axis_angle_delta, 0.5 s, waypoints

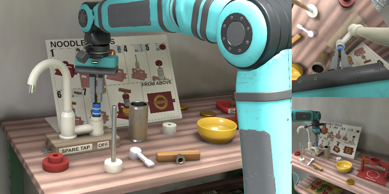R 732 -97 139, 0 0 -100, 79 62 0, 7. Camera -227 665 515, 68 -68 -29, -70 -72 4

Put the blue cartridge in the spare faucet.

position: 0.0 0.0 -3.0; gripper: 0.0
